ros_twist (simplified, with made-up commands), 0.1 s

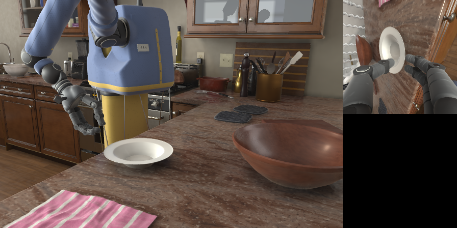R 550 -537 118, 68 31 -67, -59 -31 -74, 25, tips 0 -25 177, 15 23 178, -15 23 178. Camera 1486 -970 425, -74 62 -25, 64 77 1

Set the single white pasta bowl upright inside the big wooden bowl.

twist: {linear: {x: -0.019, y: 0.020, z: -0.015}, angular: {x: 0.13, y: -0.01, z: 0.08}}
gripper: {position: 0.025}
thumb: {thumb_x: 0.000, thumb_y: 0.000, thumb_z: 0.000}
index: {index_x: 0.000, index_y: 0.000, index_z: 0.000}
middle: {middle_x: 0.000, middle_y: 0.000, middle_z: 0.000}
